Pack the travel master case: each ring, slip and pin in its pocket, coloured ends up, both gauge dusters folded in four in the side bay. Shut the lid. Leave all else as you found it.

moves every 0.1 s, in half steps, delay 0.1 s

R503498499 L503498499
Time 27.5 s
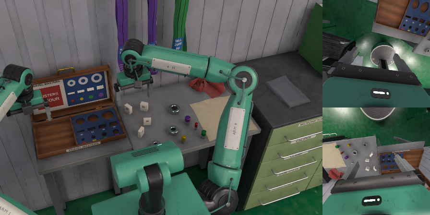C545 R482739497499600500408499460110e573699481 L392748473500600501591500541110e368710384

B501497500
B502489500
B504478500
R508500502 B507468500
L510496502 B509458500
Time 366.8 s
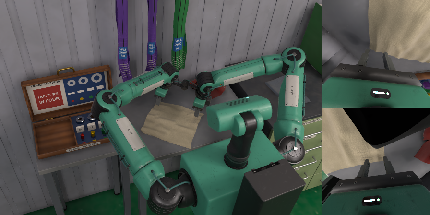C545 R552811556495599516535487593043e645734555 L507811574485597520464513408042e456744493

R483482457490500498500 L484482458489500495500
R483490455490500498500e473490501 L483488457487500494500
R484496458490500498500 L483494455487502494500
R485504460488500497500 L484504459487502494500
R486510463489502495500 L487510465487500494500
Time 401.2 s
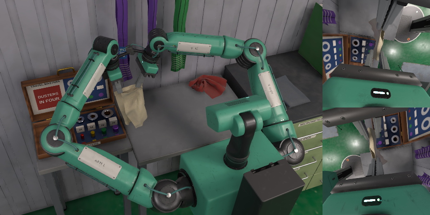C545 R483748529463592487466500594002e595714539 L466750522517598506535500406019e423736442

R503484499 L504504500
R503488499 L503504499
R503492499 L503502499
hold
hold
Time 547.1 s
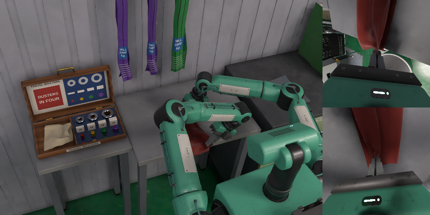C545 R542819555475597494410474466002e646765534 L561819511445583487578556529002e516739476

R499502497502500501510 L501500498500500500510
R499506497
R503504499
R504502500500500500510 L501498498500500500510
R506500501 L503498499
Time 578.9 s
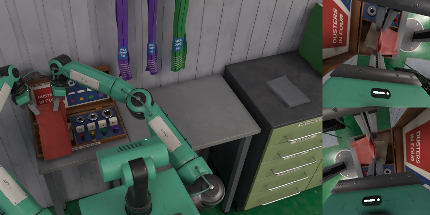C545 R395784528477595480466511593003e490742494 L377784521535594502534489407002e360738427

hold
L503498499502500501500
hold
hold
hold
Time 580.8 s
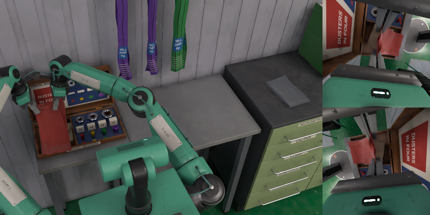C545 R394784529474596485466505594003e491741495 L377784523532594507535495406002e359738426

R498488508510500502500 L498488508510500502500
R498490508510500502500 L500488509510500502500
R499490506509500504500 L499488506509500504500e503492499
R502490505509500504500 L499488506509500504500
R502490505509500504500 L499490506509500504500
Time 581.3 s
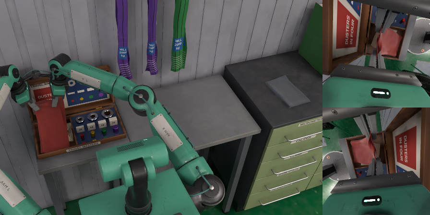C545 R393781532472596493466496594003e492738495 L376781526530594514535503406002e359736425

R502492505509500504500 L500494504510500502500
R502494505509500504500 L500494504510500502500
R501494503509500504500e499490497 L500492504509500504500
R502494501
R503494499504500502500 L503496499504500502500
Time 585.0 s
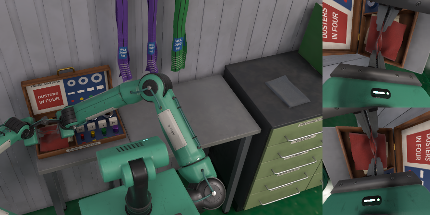C545 R397805515455580539471445579003e503716488 L380806509513579560529554421002e340743392

R507522490510500502500e492514507 L504520486509500504500e492516490
R504520491510500502500e491516505 L503520488507500503500e491526491
R504514491508500502500e494516508 L502514492507500503500e492526494
R505508494e499516511 L503506495e494522495
R505502498502500501500e500512509 L502502496502500501500
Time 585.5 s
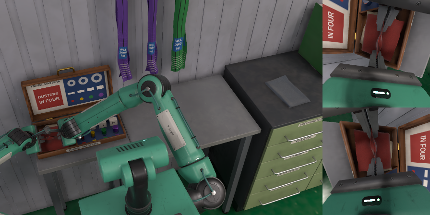C545 R397811513453576545472439574003e502718489 L380811507511575566527561426002e338746388

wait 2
R503498499
L501498498
R505502494e499510506 L503500495
R508506488500500500510e503514512 L504504491500500500510
R508506488500500500509e500510509 L504504491500500500509
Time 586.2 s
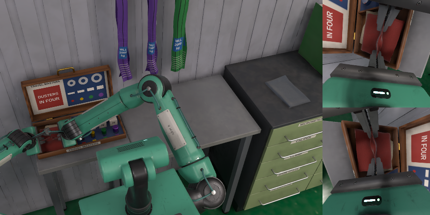C545 R398812512453576545472439574003e502720491 L381811506511574566527561426002e338748388

R506502492e498506504 L505504494
hold
R503498497500500500508 L503500499499500502508
R503496497 L503496499
R504496495 L503494497
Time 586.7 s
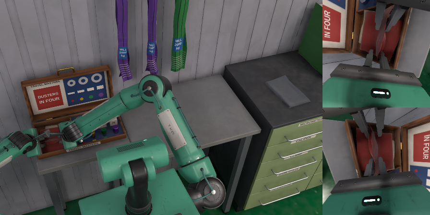C545 R398813511453576545472439574020e503721492 L381813505511575566527561426019e338748387

R506492492 L502490490
R510486489 L502486486
R511480485 L502482481
R513478482 L506478478
R516480479 L505478476
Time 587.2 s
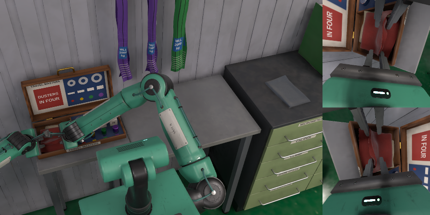C545 R400810508453576545472439574020e504718491 L381810502511575566527561426019e337748384

R518478480 L503478475
R519474478 L505474471
R521468474 L505468469
R525460474 L508460468
R531454477e529466485 L506452468
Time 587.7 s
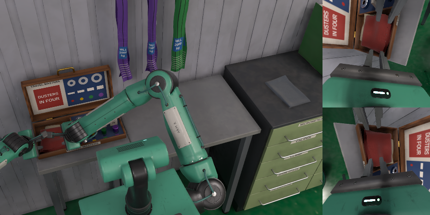C545 R405803502452576545472439574020e508713489 L382803495510575566527561426019e336748377

R536446479 L507444470
R539442483 L507440475e501488474
R536448488500502500500 L506448483500500500500e503484484
R529458494 L505458489
R517476497500500500500 L503476495
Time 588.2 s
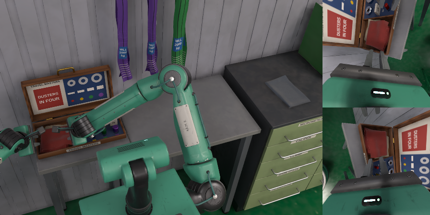C545 R414789497453575545473438574020e519703485 L383789488510575566527562426019e336745369

R507492499
L502498501
hold
R505498498
R512496499 L505490503
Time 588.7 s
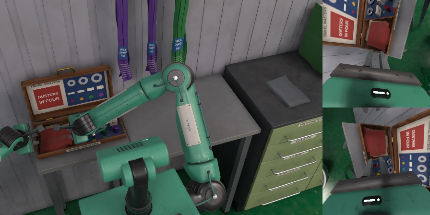C545 R415787497453576545472439574020e522702485 L383787488511575566527561426019e337745368

R522492501496502498503 L507482508499498502503
R539488502494502495500 L513466519498496504500
R554484503493502492500 L520452529497496505503
R567482502491504491500 L522440532497496507500e521452545
R572480502489504490503e561496506 L522436534497494507500e525446547
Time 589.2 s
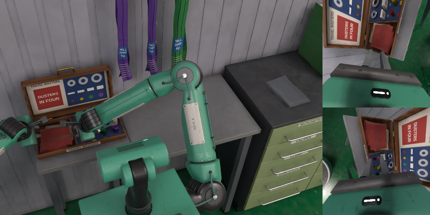C545 R424785498457579543471443577023e529701486 L386779493507576565527561426024e338740374

R572478502489504490500e564496505 L523434537497494505500e528448548
R572480502489504490500e565500508 L522436539497494505500
R572482502489504490500e565506508 L524444544497494507500
R573480503489504490504e564506505 L527450550497494507503
R574482506490504489500 L529458557497496507500
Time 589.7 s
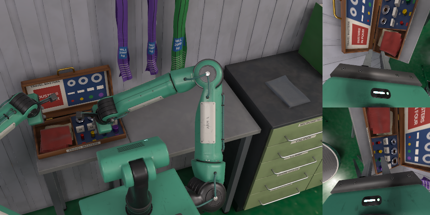C545 R443780499465587536470454583030e547700487 L391763504499578562528560425025e346726387

R574486506490504489500 L527464561497496507500
R574492508491506491500 L526470563498494508500
R573496509491506491503 L528470564498494508500
R573496509491506491500e558514498 L528468564499494506500e555474567
R573498509493506492500e560514495 L528470564497496505500e557476566
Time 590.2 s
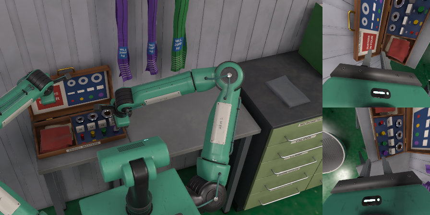C545 R463778502475592529470464588033e565703488 L398754521491580559528559424027e358717405

R575498510493506492500e559518496 L526470563497496507500
R573498509493506492504e559520496 L526472563498494508500
R573500509493506492500e555522495 L523478566499494506500
R573498509491506491500e556522493 L516486569498496504500
R572496511491506491500e556530497 L507498571498496504500
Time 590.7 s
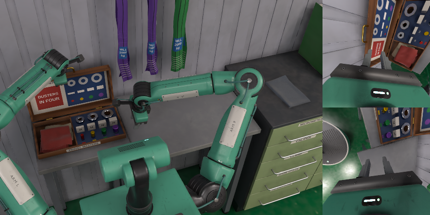C545 R483778505483596523473473592037e582707486 L404748539484581556528559424027e374712422

R570498510493506492500e556546508 L499510572500498504500
R566500509493506492500e552546506 L495514568500498504500
R558498507493506492503 L495514559501498503500
R541496501 L497510540
R524496500497502497500 L496504522
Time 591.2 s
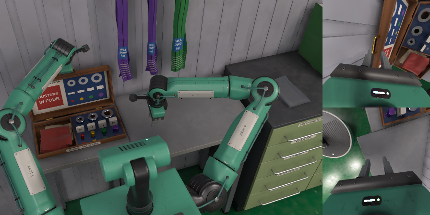C545 R500778509490598516476482595037e597717486 L404751558480581555528558424027e387718438

R510498498 L497500507
hold
hold
hold
hold
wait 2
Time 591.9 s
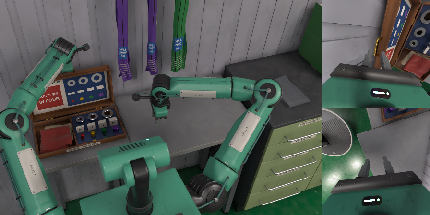C545 R503778509491598515476483596040e599719485 L404751560480581555528559424027e389720441

L497498497
R497498497 L495498496
R495498497 L495498496
hold
hold
hold
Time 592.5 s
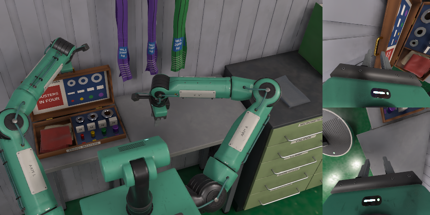C545 R502778509491598515476483596040e598718486 L403751560480581555528559424027e388720441

L498500499
L497504501
L496512505
L496518509
L494520513
L493522515
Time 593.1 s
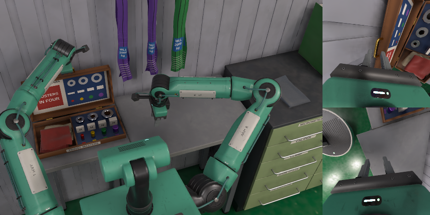C545 R502778509491598516476483596040e599718486 L403755562480581555528559424027e389722442

L492522512
L493520510
L495512506
L497506503
L498502499
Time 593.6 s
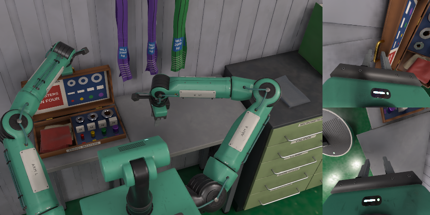C545 R502778509491598516476483596040e599718486 L401760566480581555528559424027e389726445

hold
L499498497499500502497
hold
hold
L499498497502500501497
